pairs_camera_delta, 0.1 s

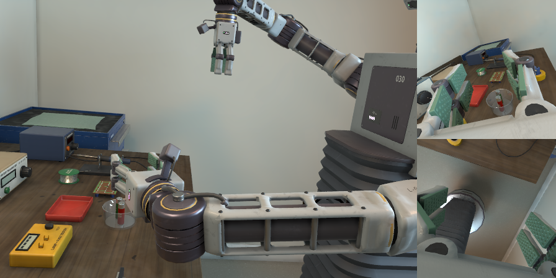R 37 -202 1064, -10 97 23, -8 -24 97, 112. L -142 56 665, -45 -27 85, 89 -3 46, 60. Camera 389, 10 -97 -23

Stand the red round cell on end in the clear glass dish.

R: position x=+0 y=+0 z=+0 | L: position x=+4 y=+0 z=-10 rotation rx=+0.1 ry=+0.2 rz=+0.2
